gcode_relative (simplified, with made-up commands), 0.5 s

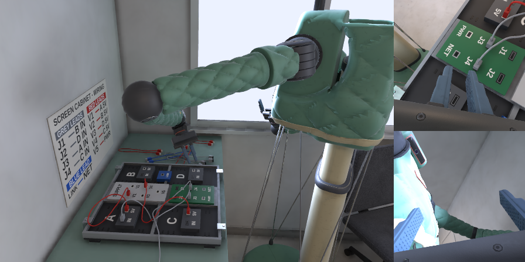R 244 -188 1178, 20 47 86, 98 -15 -14, 110. L 436 320 1025, -58 29 -76, 66 71 -23, 21. Base. Camera -108 1272 1664, 44 -80 -41, -87 -48 1

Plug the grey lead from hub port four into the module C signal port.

T1 G91 G1 X0.3 Y0.7 Z0.0
T2 G91 G1 X-11.2 Y30.9 Z11.0 A-20.3 B2.2 C32.2 S20.9
